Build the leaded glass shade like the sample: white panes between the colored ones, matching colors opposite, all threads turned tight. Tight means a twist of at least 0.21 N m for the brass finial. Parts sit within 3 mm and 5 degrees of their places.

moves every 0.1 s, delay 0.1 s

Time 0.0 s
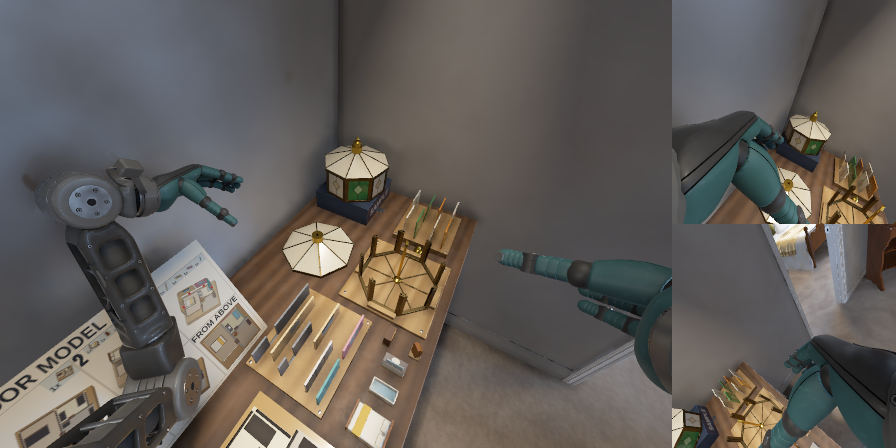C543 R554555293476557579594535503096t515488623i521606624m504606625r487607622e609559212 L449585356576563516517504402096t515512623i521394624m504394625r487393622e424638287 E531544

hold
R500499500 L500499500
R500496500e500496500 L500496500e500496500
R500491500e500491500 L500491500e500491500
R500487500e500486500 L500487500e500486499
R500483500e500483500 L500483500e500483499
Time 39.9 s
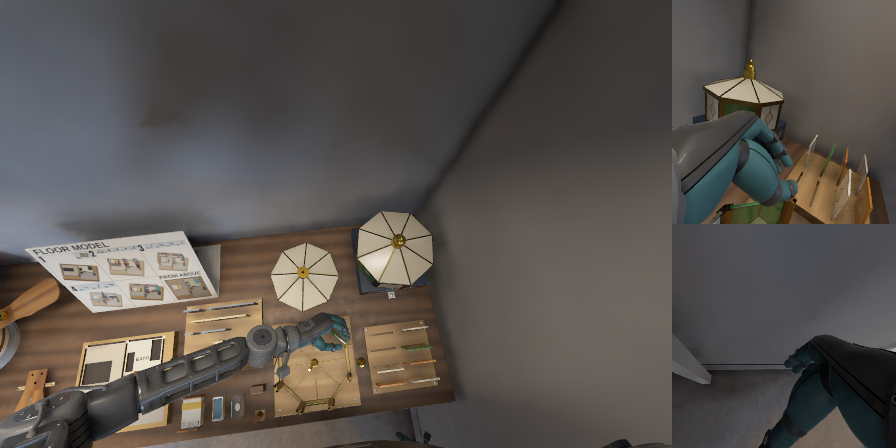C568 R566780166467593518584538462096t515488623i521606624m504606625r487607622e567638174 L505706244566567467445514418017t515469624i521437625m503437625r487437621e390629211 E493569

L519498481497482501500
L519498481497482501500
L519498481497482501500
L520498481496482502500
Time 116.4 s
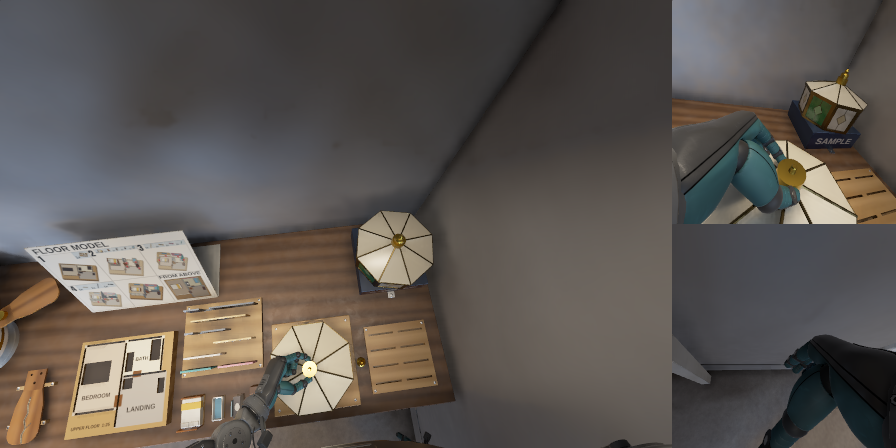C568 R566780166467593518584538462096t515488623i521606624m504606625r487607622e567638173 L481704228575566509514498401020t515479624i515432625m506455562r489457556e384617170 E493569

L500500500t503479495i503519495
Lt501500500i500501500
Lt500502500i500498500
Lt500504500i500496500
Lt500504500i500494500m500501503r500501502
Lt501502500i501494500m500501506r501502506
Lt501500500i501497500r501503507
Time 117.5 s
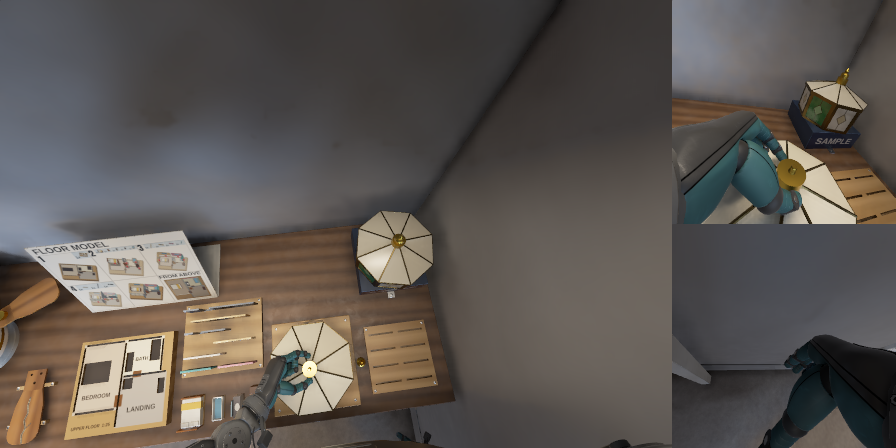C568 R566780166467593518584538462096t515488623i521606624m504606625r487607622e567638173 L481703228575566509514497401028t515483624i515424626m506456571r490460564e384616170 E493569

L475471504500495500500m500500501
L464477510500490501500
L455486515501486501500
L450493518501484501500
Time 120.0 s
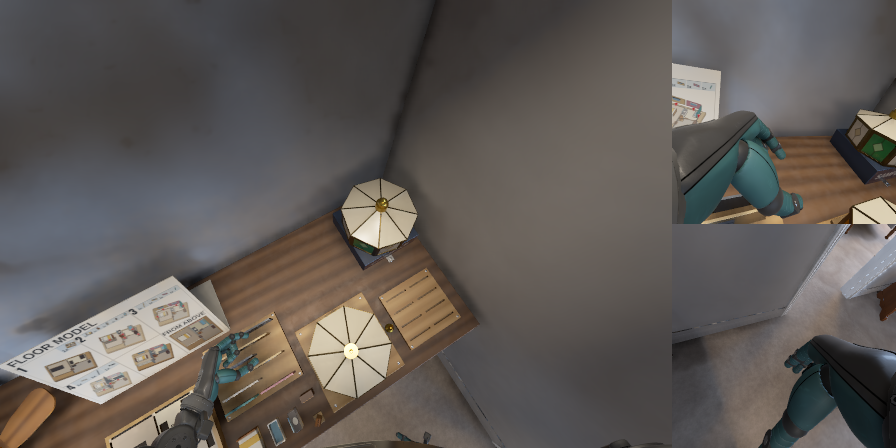C568 R565780166467593518584538462096t515488623i521606624m504606625r487607622e567638173 L445690240565567536549500413032t515486624i515421626m506456574r490460566e369594176 E493569

B490519470
B495509485
hold
hold
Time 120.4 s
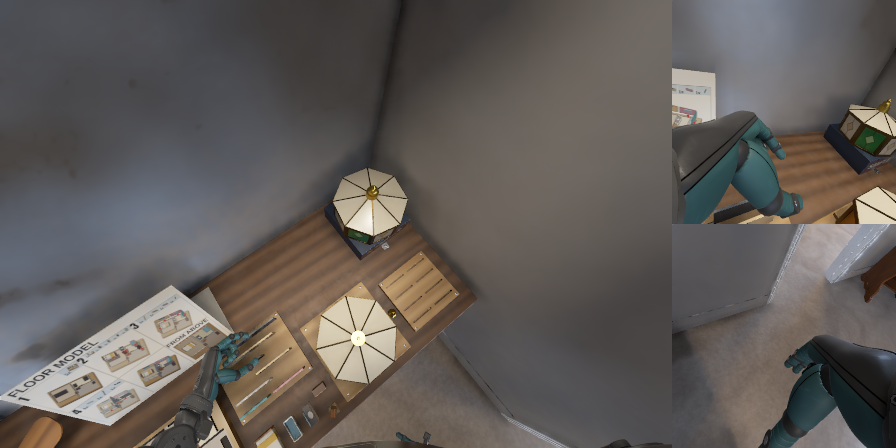C568 R565780166467593518584538462096t515488623i521606624m504606625r487607622e567637173 L445689240565567536549500413032t515486624i515421626m506456574r490460566e369594176 E493569

hold
hold
hold
hold
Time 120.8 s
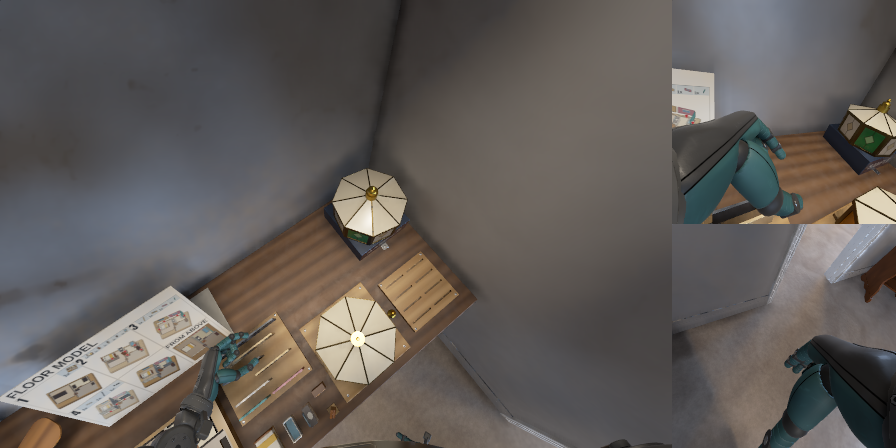C568 R566780166467593518584538462096t515488623i521606624m504606625r487607622e567638173 L445689240565567536549500413032t515486624i515421626m506456574r490460566e369594176 E493569

hold
Ri499500500m500496500
Ri497500500m500476497r500484501
Ri496500500m501449480r500456492
Ri495500500m502445456r502438465
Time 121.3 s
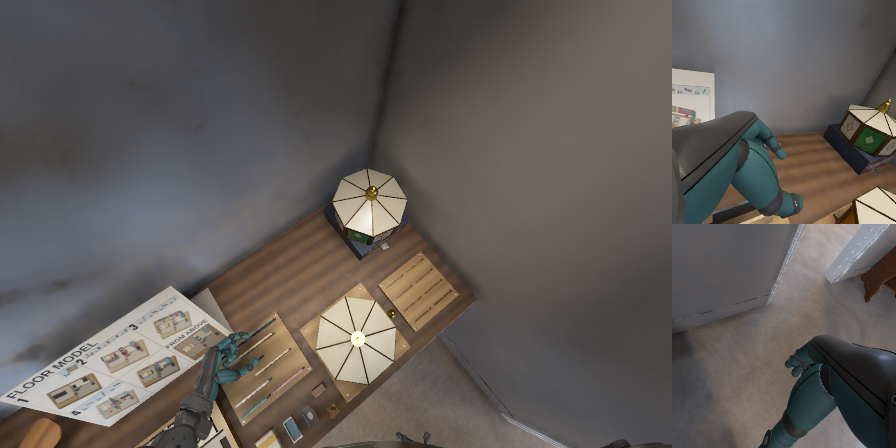C568 R566780166467593518584538462095t515488623i519606624m504591624r487598623e567638173 L445690240565567536549500413032t515486624i515421626m506456574r490460566e369594176 E493569

Rm502465456r503451448
Rm501487473r503477457
Rr501496479
Rm500499495r500499493
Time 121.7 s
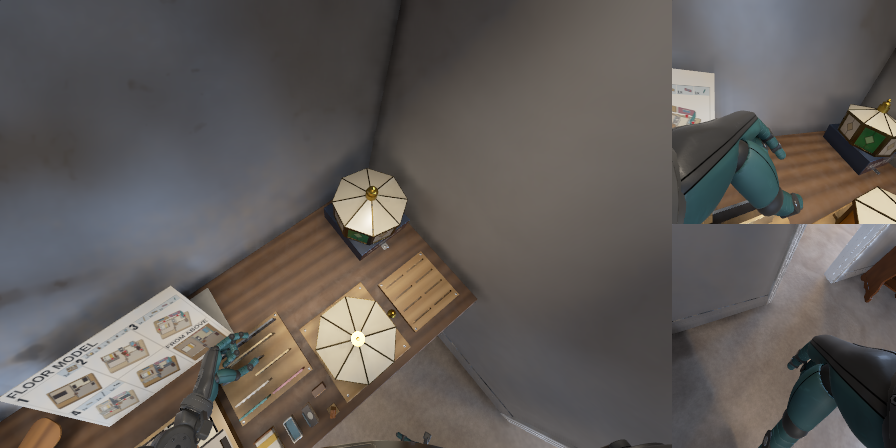C568 R566780166467593518584538462072t515488623i515605624m506544579r490539572e567638173 L445690240565567536549500413032t515486624i515421626m506456574r490460566e369594176 E493569

Rr500501495
hold
R500496503501498500500t500510502i500484502r500501498
R498488509502494499500t500512502i500483502e509489483
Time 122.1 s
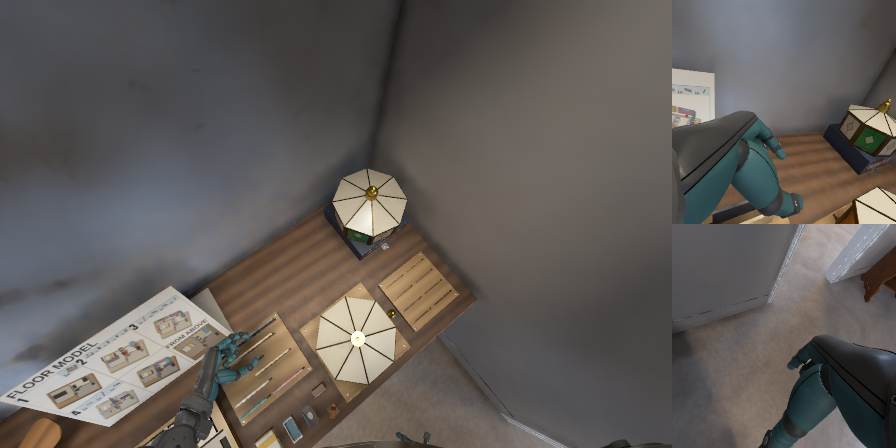C568 R566780166467593518584538462072t515488623i515605624m506544575r490540566e567638173 L445690240565567536549500413032t515486624i515421626m506456574r490460566e369594176 E493569

R497479515502489499500t500512501i500485501e519482475
R495471521503484499500t500510500i500489500e529478473
R494467525504481499500t500509500i500489500e536478478
R492465525505481499500t500510500i500489500e540480486
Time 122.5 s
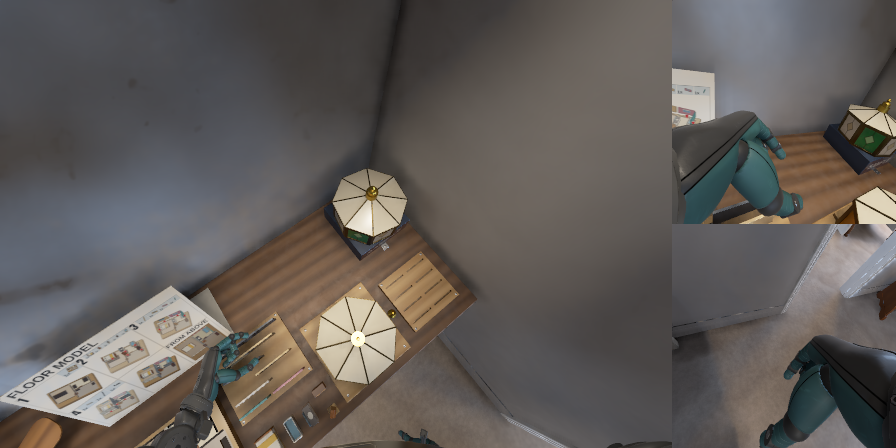C568 R564771173465593515590537478046t515503625i515585626m506544575r490540566e574631165 L445690240565567536548500413032t515486624i515421626m506456574r490460566e369594176 E493569

R491465525505481499500t500510500i500496500e538482492
R492465525505481499500t500509500i500497500e533482494
R493465526505481499500t500499500i500497500
R494465526505481499500t500509499i501484498m500500498r500500499
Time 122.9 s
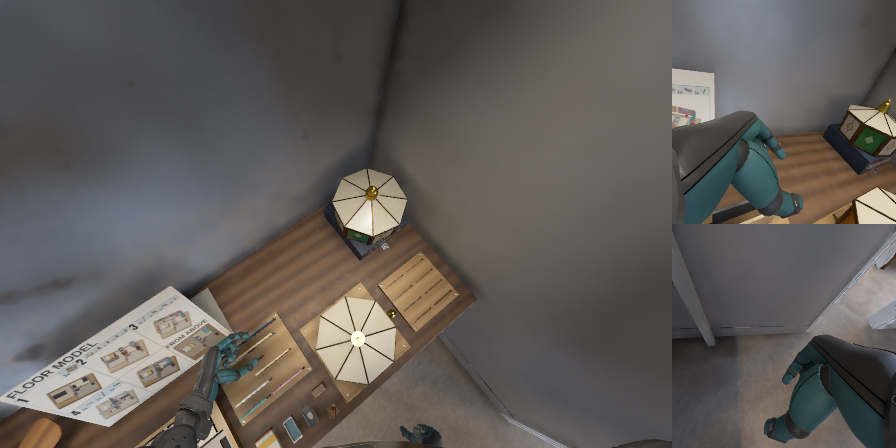C568 R560756183463592511593536505031t515514625i515577626m506544575r490540566e589623160 L445689240565567536549500413032t515486624i515421626m506456574r490460566e369594176 E493569

R493465526505480499500t500503500i500499500m500499500r500500501
R493465527505480498500r500500501
R493466527505481498500t499500500m500500501r500500501
R493468526505481499500
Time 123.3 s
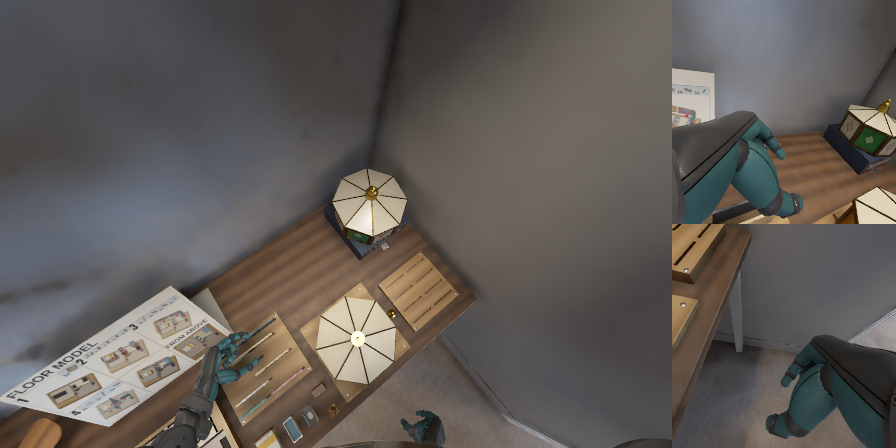C568 R558742194463593507589533533026t515517625i515574626m506543574r490540566e599617159 L445689240565567536549500413032t515486624i515421626m506456574r490460566e369594176 E493569

R494471526505481499500t500501500e531494517
R495474526505481499500e532497523
R496478527505481499500
R495483526504481499500
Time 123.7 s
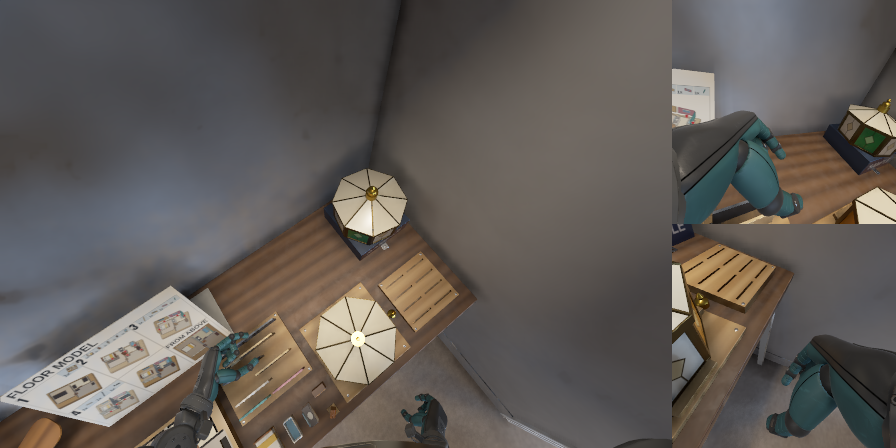C568 R555730204464593503577528557026t515518625i515575626m506544574r490540567e610614165 L445690240565567536549500413032t515486624i515421626m506456574r490460566e369594176 E493569

R496488526504481499500
R497492527505481499500
R498495526505481499500
R498498527505481499500
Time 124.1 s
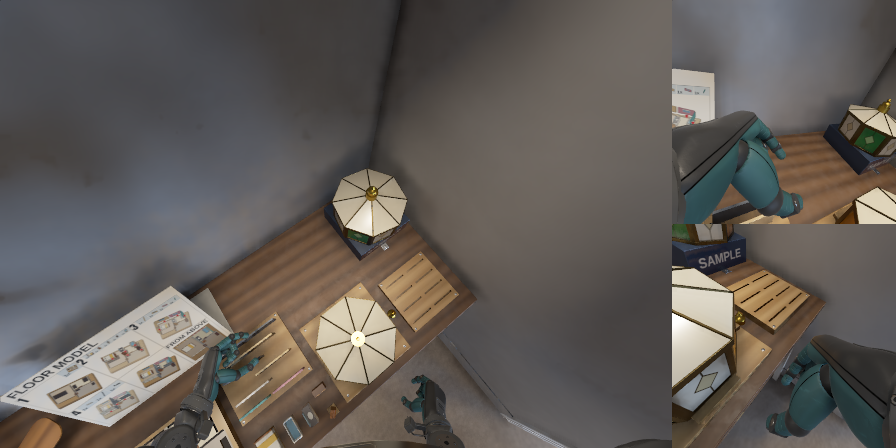C568 R553726214465594499559523578026t515518625i515575626m506544574r490540567e617613172 L445690240565567536549500413032t515486624i515421626m506456574r490460566e369594176 E493569

R498499527504481499500
R498499527504481499500
R498499526504481499500
R499500526505481499500
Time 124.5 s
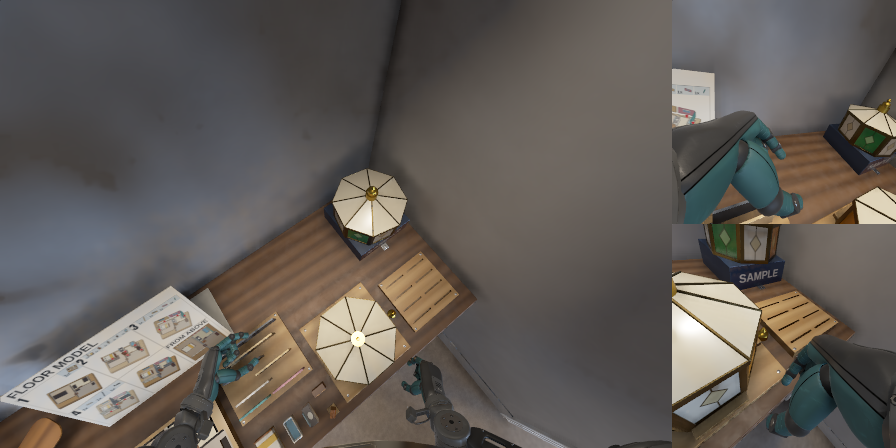C568 R553725225468595496536517592026t515518625i515575626m506544574r490540567e622615181 L445690240565567536549500413032t515486624i515421626m506456574r490460566e369594176 E493569

R499500526505481498500
R498500526505481498500
R498499527504481499500
R499499527504481499500
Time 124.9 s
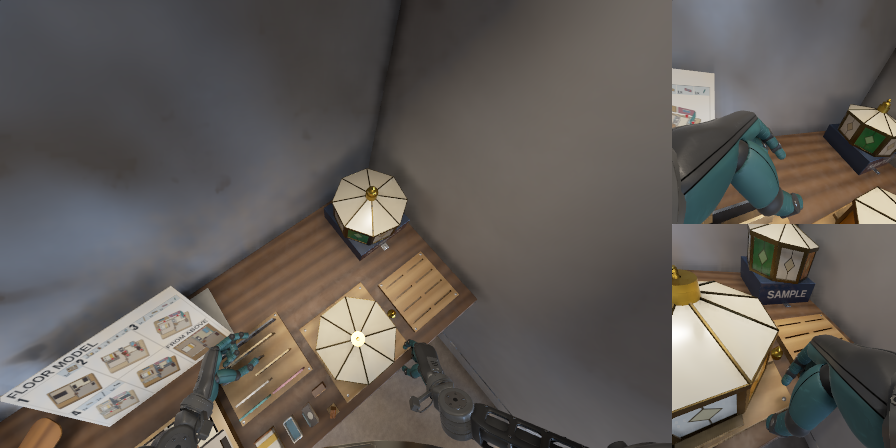C568 R552725236472596494511509599026t515518625i515575626m506544574r490540567e626616190 L445690240565567536549500413032t515486624i515421626m506456574r490460566e369594176 E493569

R499499527504481499500
R497500526504481499500
R497500526504481499500
R498499526505481499500
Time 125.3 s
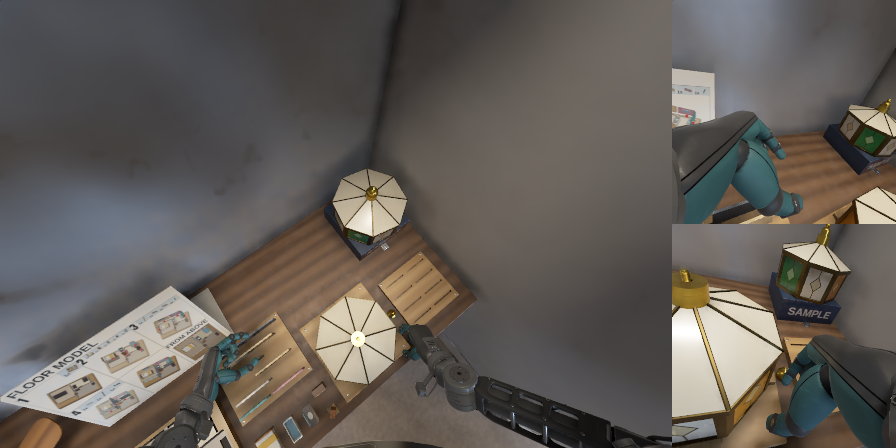C568 R551725246475597492484504599026t515518625i515575626m506544574r490540567e630616201 L445690240565567536549500413032t515486624i515421626m506456574r490460566e369594176 E493569

R499499526505481499500
R498499526504480499500
R498499527504480498500
R498500526504481498500
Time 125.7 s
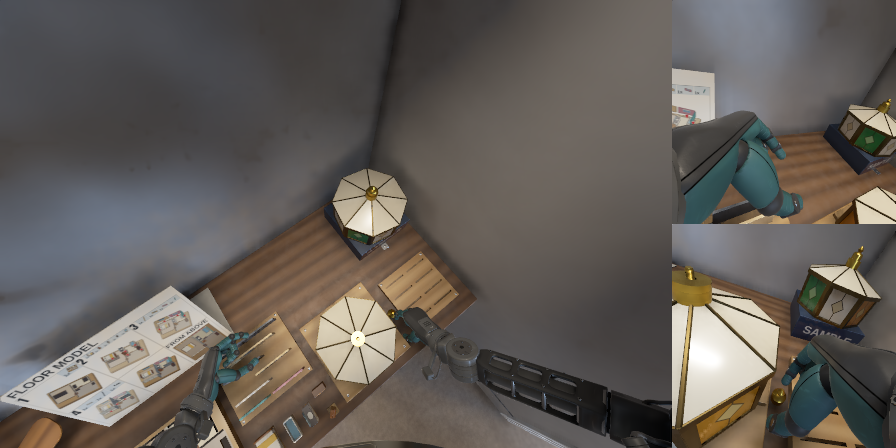C568 R550724257479598492457498590026t515518625i515575626m506544574r490540567e631616212 L445690240565567536549500413032t515486624i515421626m506456574r490460566e369594176 E493569

R498500523504483499500
R498500518503487500500
R499499512502491500500
R500500505
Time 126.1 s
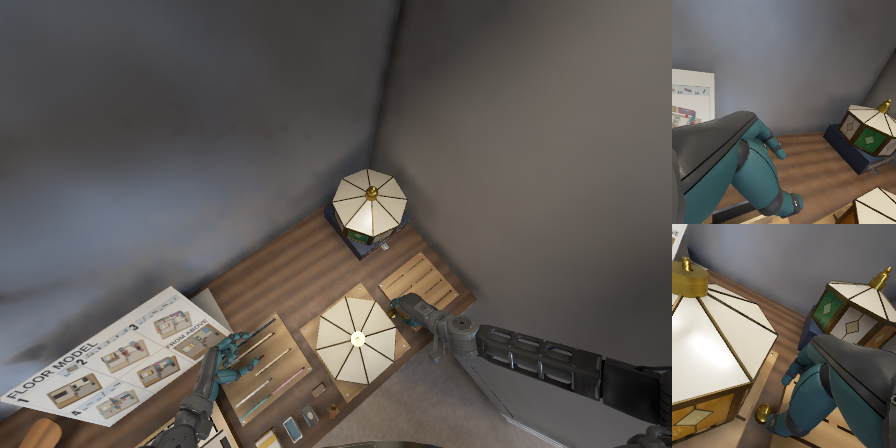C568 R550724266483598493439495579026t515518625i515575626m506544574r490540567e632615224 L445690240565567536549500413032t515486624i515421626m506456574r490460566e369594176 E493569

hold
R500500499
hold
R500506500
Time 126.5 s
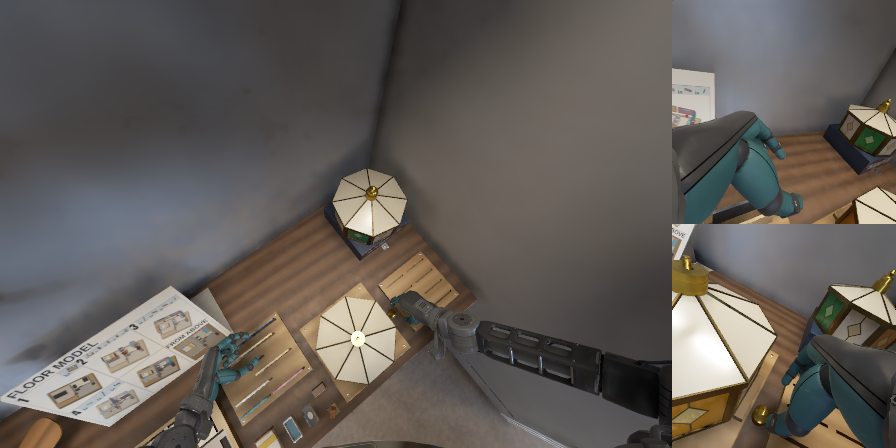C568 R550724267483598493437495578026t515518625i515575626m506544574r490540567e632614226 L445690240565567536549500413032t515486624i515421626m506456574r490460566e369594176 E493569

R498520500e491513501
R496531500e484522498
R495534500e480525493
R496531499e480523489
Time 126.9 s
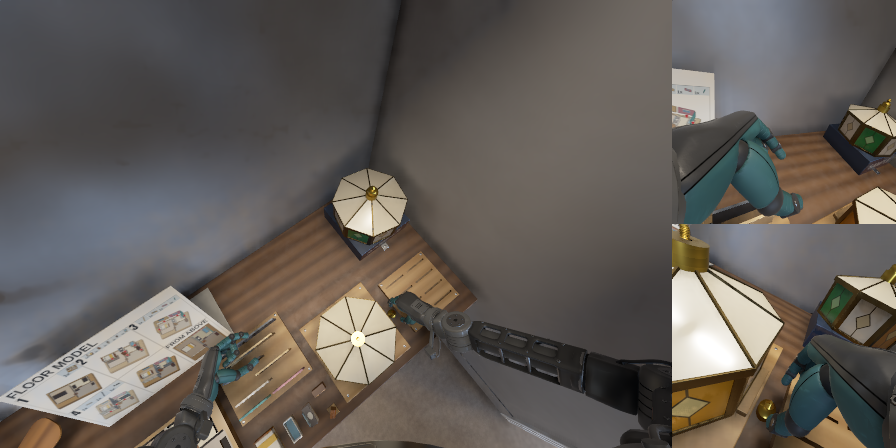C568 R549733267483598493437495578026t515518625i515575626m506544574r490540567e628619225 L445689240565567536549500413032t515486624i515421626m506456574r490460566e369594176 E493569

R496526498e482520489
R497519500e486515491
Re493508495
R500502500
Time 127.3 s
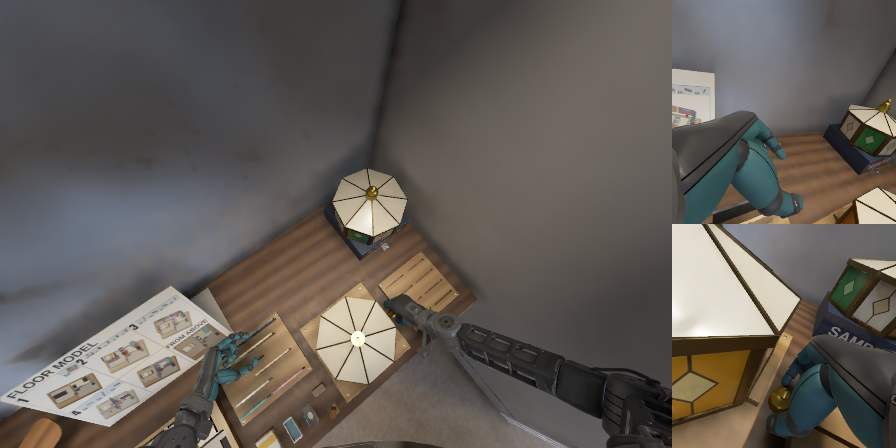C568 R547742266483598493437495578027t515518625i515575626m506544574r490540567e621627221 L445690240565567536549500413032t515486624i515421626m506456574r490460566e369594176 E493569

hold
hold
R500502500500499500500
R500503500
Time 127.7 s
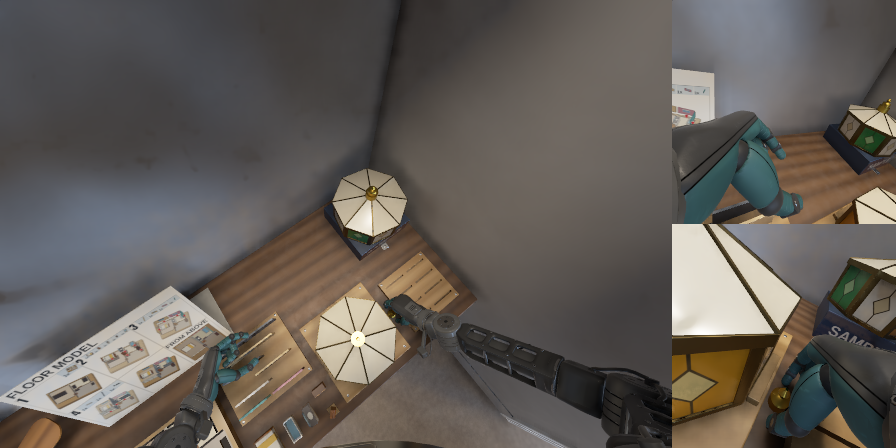C568 R548742266483598493437495578026t515518625i515575626m506544574r490540567e621627221 L445689240565567536549500413032t515486624i515421626m506456574r490460566e369594176 E493569

Rt500499500
Rt499512500i500487500
hold
Rt499512500i500488500
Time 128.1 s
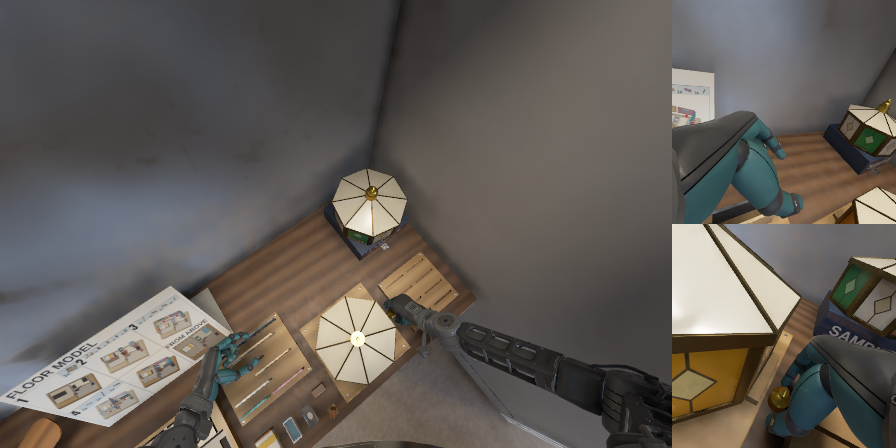C568 R548742266484598492437496577022t516520625i515570626m506544574r490540567e621627223 L445690240565567536549500413032t515486624i515421626m506456574r490460566e369594176 E493569

Rt499504499i500496499
Rt499510498i501492498m500500499r500500499
Rt500517496i502486496m500500497r500500497
Rt500523494i503482494
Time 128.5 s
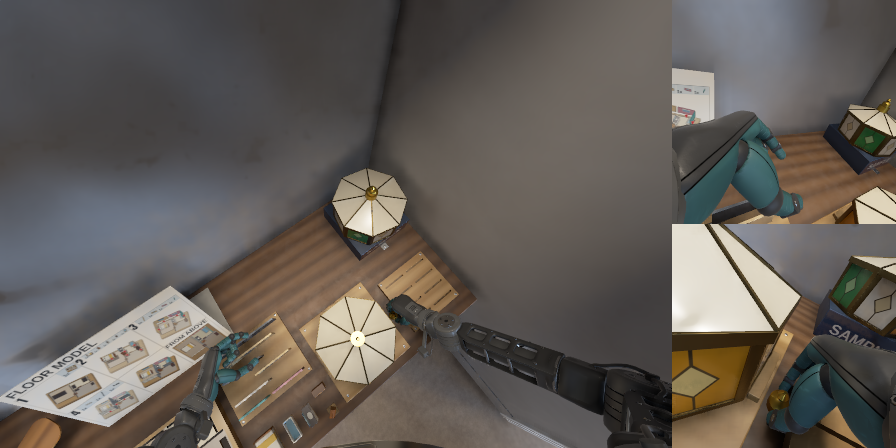C568 R548742266484598491437496577015t516522625i516561625m506544574r490540566e621627223 L445690240565567536549500413032t515486624i515421626m506456574r490460566e369594176 E493569

Ri502485494m500500497r500500497
R498496504i502486495m500500497r500500497
R500485505m500500497r500500497
R502469505t502517496i502487496m500500497r500500497
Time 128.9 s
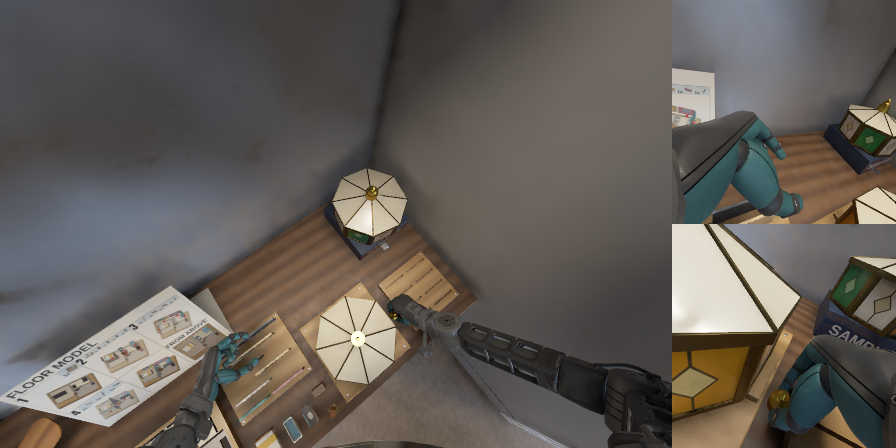C568 R548741266484598492437496577012t515525624i516560625m506544570r490540562e622626223 L445689240565567536549500413032t515486624i515421626m506456574r490460566e369594176 E493569

R506456503t502511498i501491497m500500497r500500497e526468511
R506450501500503500500t503513497i502489496m500500497e527464508
R503449498500507500500t502515497i502487496m500500497r500501497e524466503
R499456497500512500500t502517496i502485495m500500497e517475497
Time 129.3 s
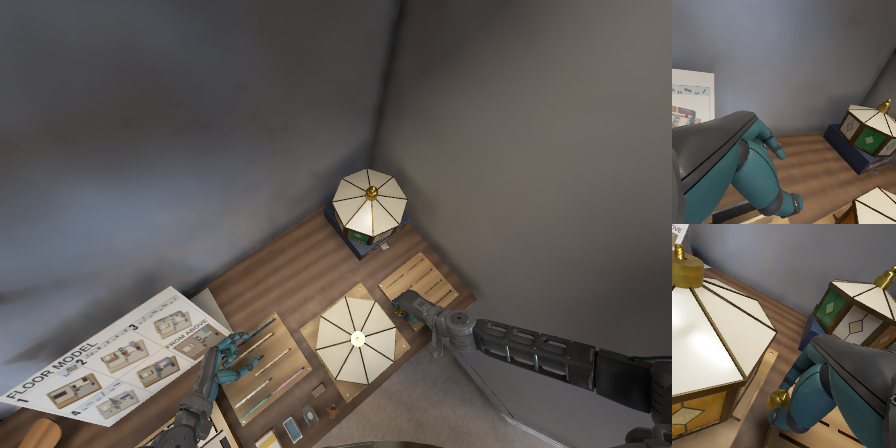C568 R550724267483598493439495579012t515525625i515561625m506544566r490540559e631615227 L445689240565567536549500413032t515486624i515421626m506456574r490460566e369594176 E493569

R495468497500517501500t503518495i503484494m500500497e509487492
R493478495500520501500t502518495i503482493m500501498r500501499e503497489
R492482495500520500500e500503489
R492482495500520500500i503483494r500501499
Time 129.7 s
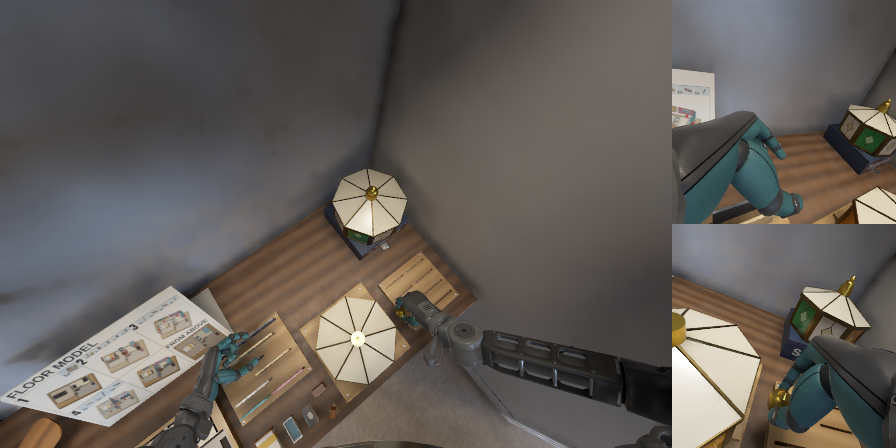C568 R548711266481598498459495591012t516526625i515561625m506545563r490542557e635609225 L445690240565567536549500413032t515486624i515421626m506456574r490460566e369594176 E493569

R492482496500520500500
R492482495500520500500
R492482495500520499500
R492482495500520499500
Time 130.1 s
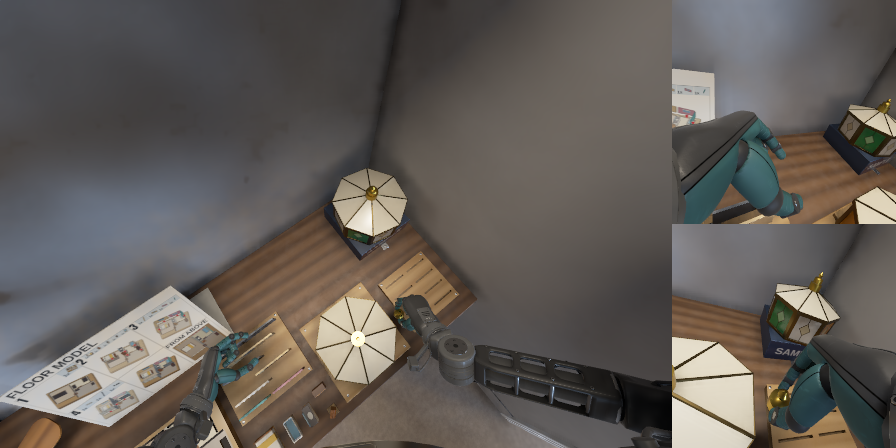C568 R545703264481598503486495599012t515526625i516561625m506545563r490542556e634611221 L445689240565567536549500413032t515486624i515421626m506456574r490460566e369594176 E493569

R492482496500520500500
R492482495500519500500t503518495r500501500
R491482495500519500500
R488483493499520499500
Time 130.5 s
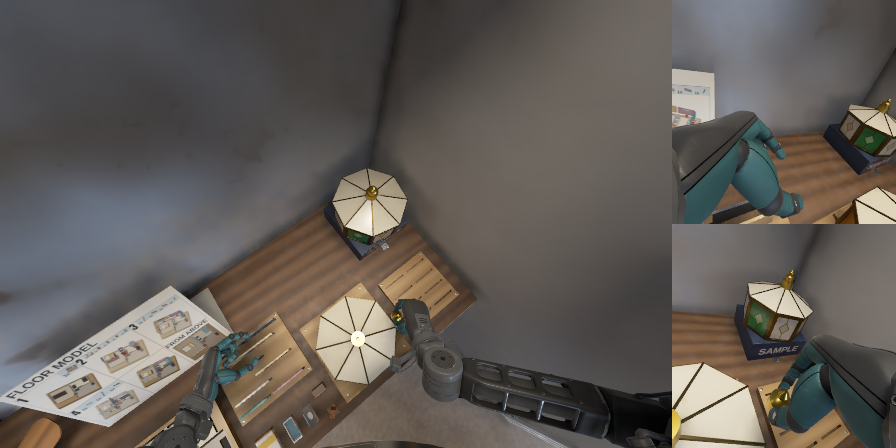C568 R542696262483598508514495599012t516526625i516561625m506545563r490543556e631617216 L445689240565567536549500413032t515486624i515421626m506456574r490460566e369594176 E493569

R482485490499520499500
R474487485500520500500
R465489479500520500500
R459493475500518500500
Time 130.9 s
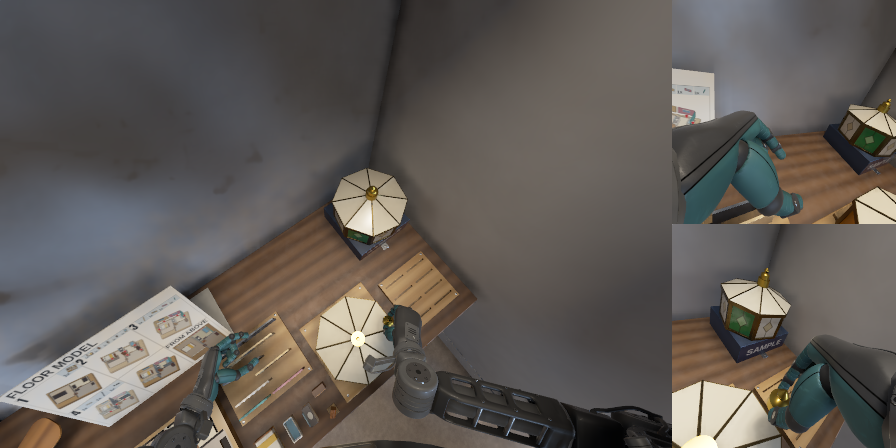C568 R534690258486598512542495591012t516526625i516561625m506545563r490543556e620628208 L445689240565567536549500413032t515486624i515421626m506456574r490460566e369594176 E493569

R457497475500516499500
R463503479500512499500
R473509485500506500500
R485510492500502500500
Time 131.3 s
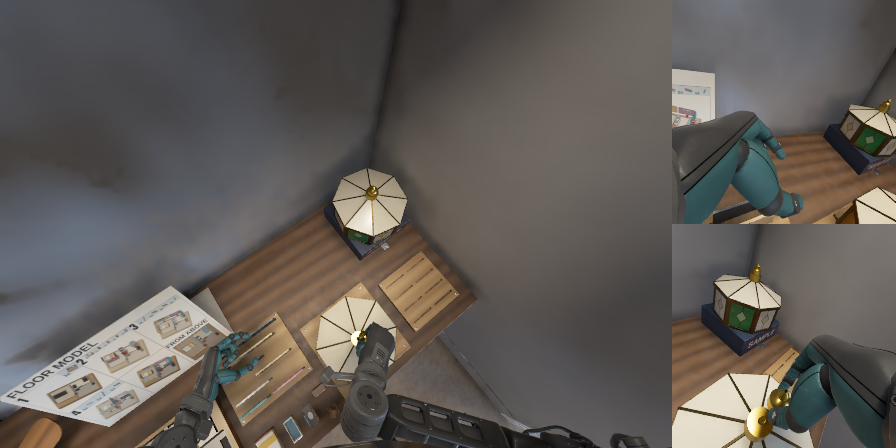C568 R518690248489598514559495580012t516526625i516561625m506545563r490543556e598640198 L445689240565567536549500413032t515486624i515421626m506456574r490460566e369594176 E493569

R495506496t504518495
R499502499
hold
hold
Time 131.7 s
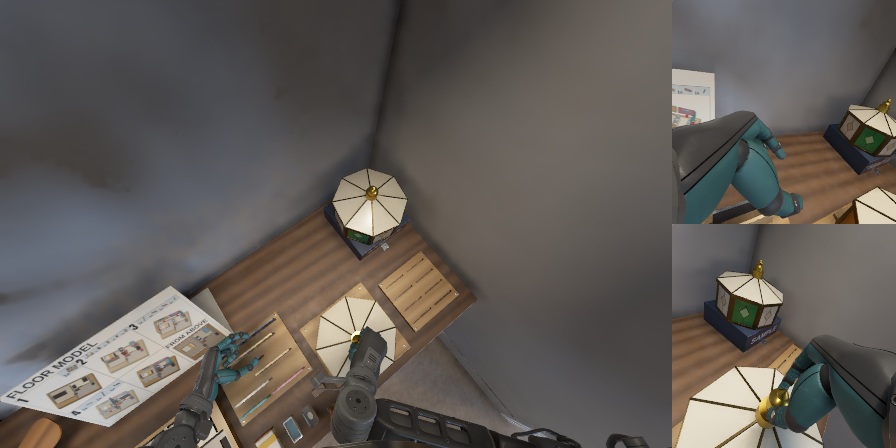C568 R515692247489598514560495580012t518526625i516561625m506545563r490543556e594642197 L445689240565567536549500413032t515486624i515421626m506456574r490460566e369594176 E493569

hold
hold
R500500501
Rt501518495
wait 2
R501500500
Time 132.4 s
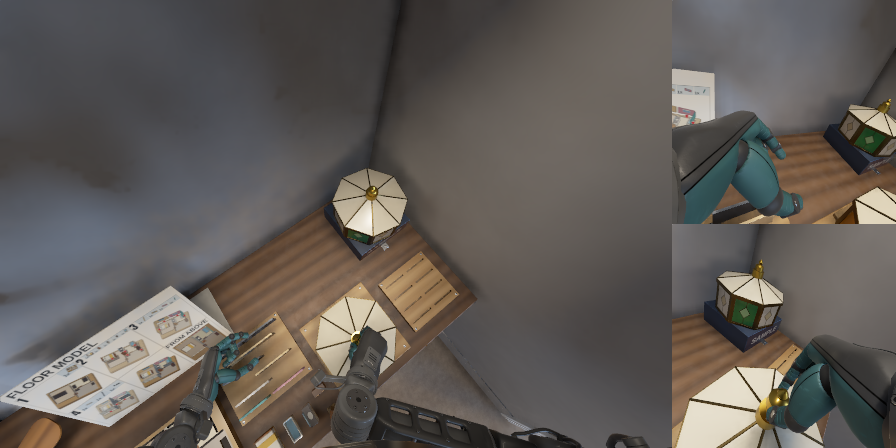C568 R515692247489598514560495580012t518526625i516561625m506545563r490543556e594642197 L445689240565567536549500413032t515486624i515421626m506456574r490460566e369594176 E493569

R501502501
R502504501
R502505501
R501505500
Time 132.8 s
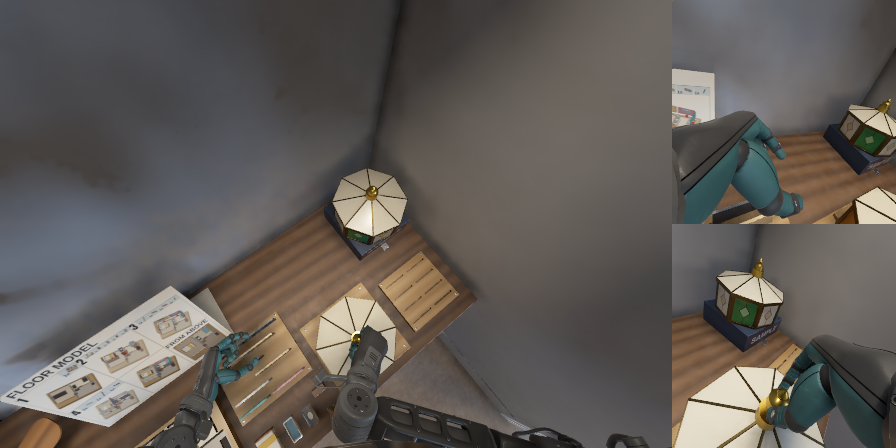C568 R516693247489598514560495580012t518526625i516561625m506545563r490543556e594642197 L445689240565567536549500413032t515486624i515421626m506456574r490460566e369594176 E493569

R500505500
R500505500
R500505500
R500505500t500518495
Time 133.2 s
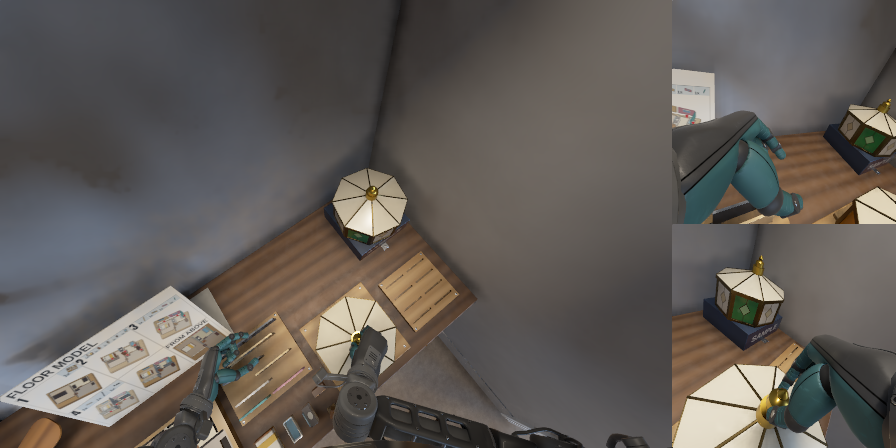C568 R516695247489598514560495580012t518526625i516561625m506545563r490543556e594642197 L445689240565567536549500413032t515486624i515421626m506456574r490460566e369594176 E493569

R500500500
hold
hold
hold
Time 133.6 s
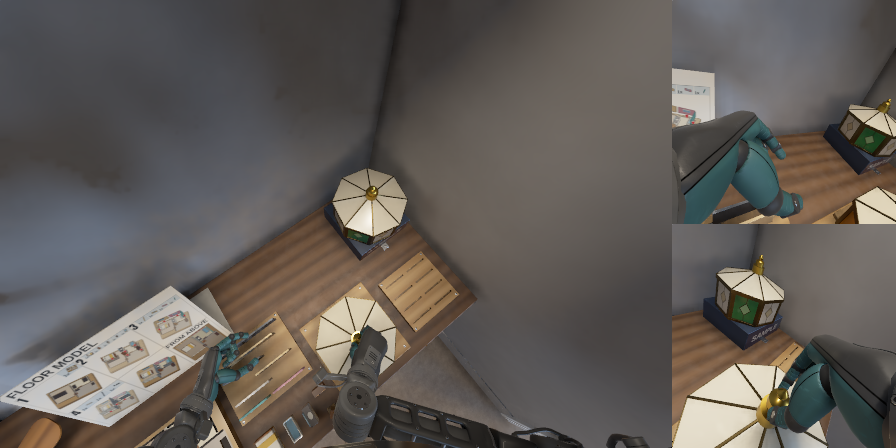C568 R516695247489598514560495580012t517526625i516561625m506545563r490543556e594642197 L445689240565567536549500413032t515486624i515421626m506456574r490460566e369594176 E493569

hold
hold
R500497500
R500495500
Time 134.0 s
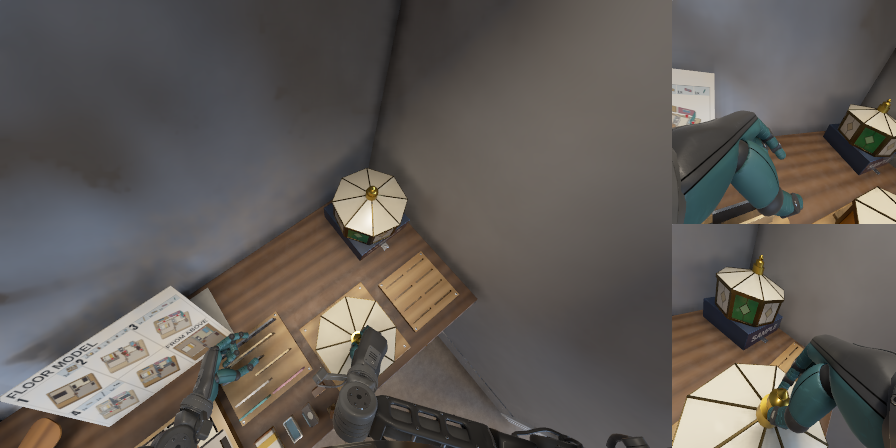C568 R516695247489598514560495580012t517526625i516561625m506545563r490543556e594642197 L445689240565567536549500413032t515486624i515421626m506456574r490460566e369594176 E493569

hold
hold
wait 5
R500501499500500501500
R499502499
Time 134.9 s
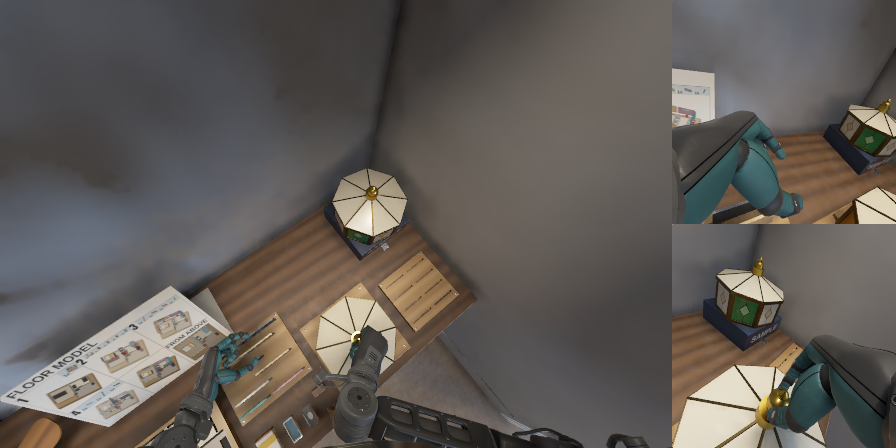C568 R516694247489598514560495580012t517526625i516561625m506545563r490543556e594642197 L445689240565567536549500413032t515486624i515421626m506456574r490460566e369594176 E493569

R500503499
R500504500
R500505500
R500505500
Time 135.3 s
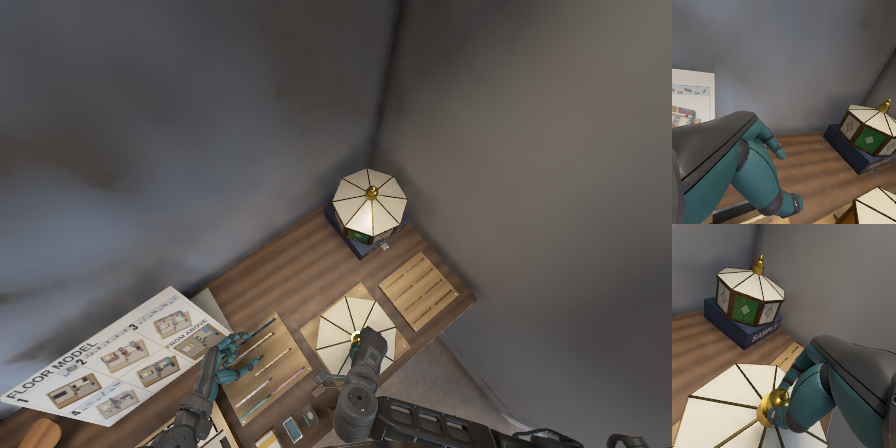C568 R516696247488598514560496580012t517526625i516561625m506545563r490543556e595642197 L445689240565567536549500413032t515486624i515421626m506456574r490460566e369594176 E493569

R499503500
hold
hold
hold
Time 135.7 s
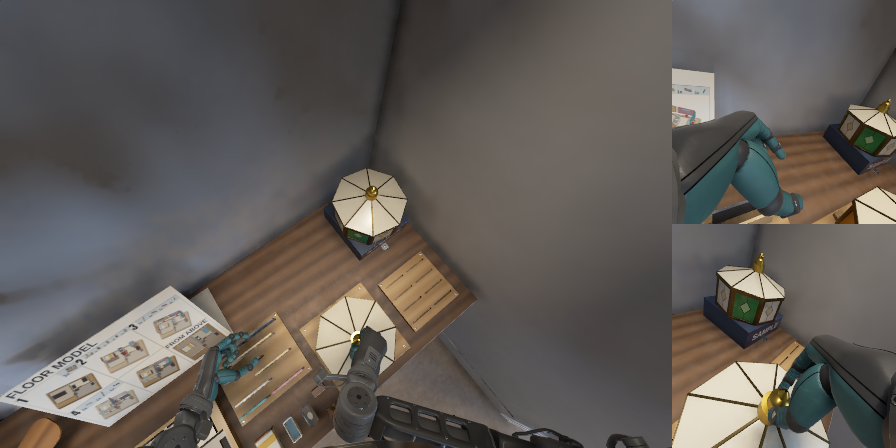C568 R516697247488598514560496580012t516526624i516561625m506545563r490543556e594642197 L445689240565567536549500413032t515486624i515421626m506456574r490460566e369594176 E493569

Rt502509498i501491497
Rt501500500i500499500
Rt500498500i500502500
Rt500496500i500504500
R500501500t500494500i500508500m500500502r500499502
Rt499496500i499509500m500499507r500499505
Rt499500500i499505500m500498508r500499505
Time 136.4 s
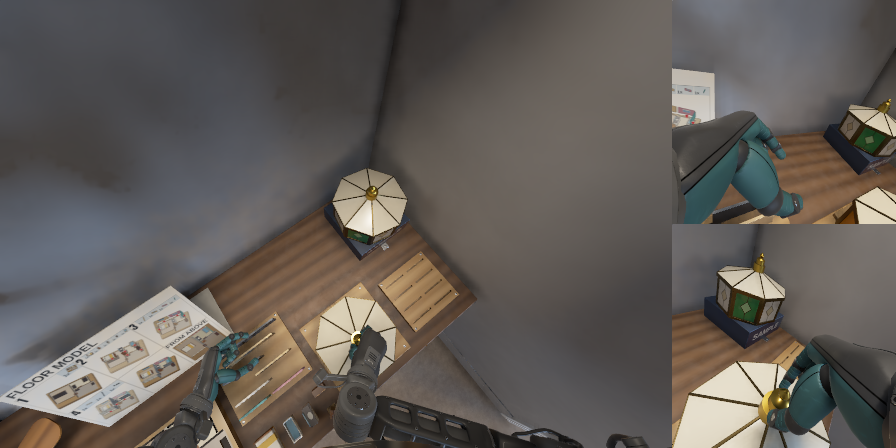C568 R516697247488598514560496580019t516522625i516566626m506545563r490543556e594642197 L445689240565567536549500413032t515486624i515421626m506456574r490460566e369594176 E493569

Rm500499507r500499505
R500496500t500491500i500510500m500500505r500499505
R500489500t500487500i500513500m500500502r500499504
R500484500m500500502r500499503
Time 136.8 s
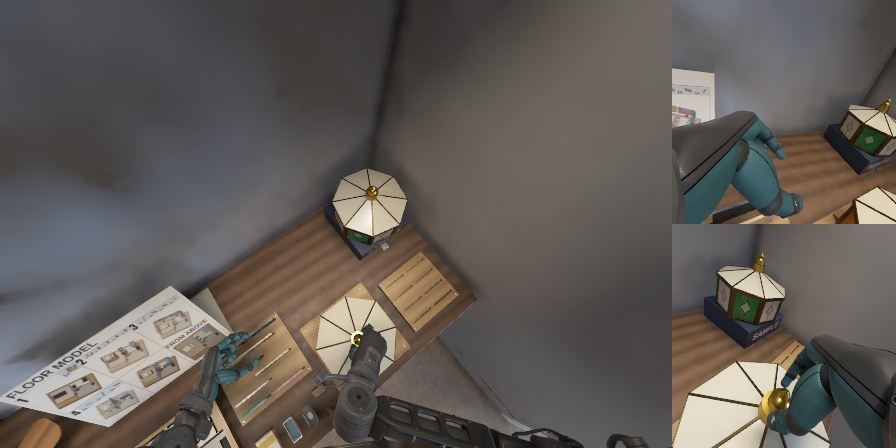C568 R516697247488598514560496580023t515520625i515574626m506543572r490542563e594642197 L445689240565567536549500413032t515486624i515421626m506456574r490460566e369594176 E493569

R500484500
R500488500
hold
hold
